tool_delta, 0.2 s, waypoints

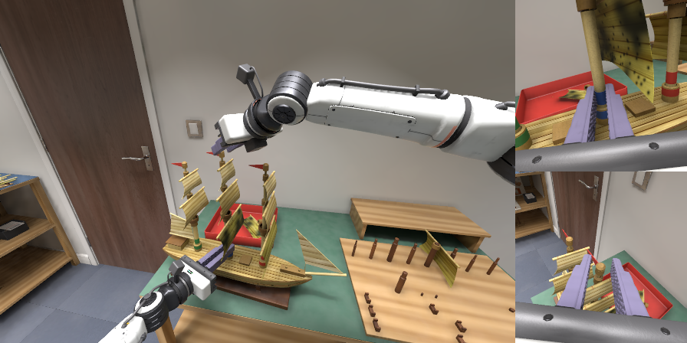R -91 149 490, -54 51 67, 78 1 63, 30. L -98 492 492, 55 8 83, 83 0 -56, 14. Base. Camera 624, 0 40 92, 100 0 0

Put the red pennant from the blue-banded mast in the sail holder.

R498500508500500500500 L500500500500500500486 B500500500
